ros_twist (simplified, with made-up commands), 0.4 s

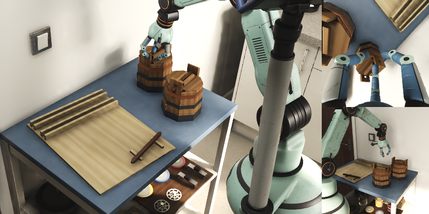R 558 -93 224, 27 -1 -96, 96 5 27, 33, tips 0 -24 146, 22 13 146, -21 12 146. Base. Camera -325 1044 1079, 47 -64 -61, -77 -63 7

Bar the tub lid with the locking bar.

twist: {linear: {x: -0.139, y: 0.195, z: -0.037}, angular: {x: -0.06, y: -0.18, z: 0.02}}
gripper: {position: 0.031}
thumb: {thumb_x: 0.000, thumb_y: 0.001, thumb_z: 0.001}
index: {index_x: -0.002, index_y: 0.001, index_z: 0.001}
middle: {middle_x: -0.001, middle_y: 0.001, middle_z: 0.001}
cmd_vel: {linear: {x: 0.000, y: 0.000}, angular: {z: 0.000}}
